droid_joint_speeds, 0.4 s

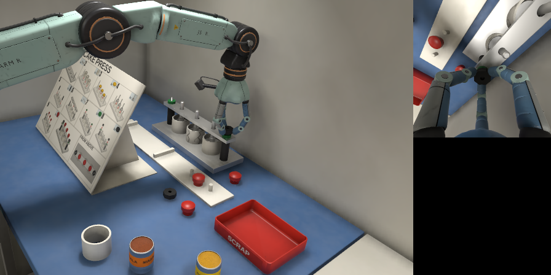R joints 11 60 35 1 79 -21, 671 -130 122, -1 0 -100, 99 17 -1, 26, tips 0 -20 146, 18 10 145, -19 10 146. Torso joints 295. Base. Camera -19 -799 595, 60 65 -47, 76 -64 9

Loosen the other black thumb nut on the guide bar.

[0.00, 0.00, 0.00, 0.02, 0.00, -2.09, 0.92, 0.000, 0.000, 0.000, 0.000, 0.000, 0.000, 0.000, 0.000, 0.000, 0.000, 0.000, 0.000, 0.000]
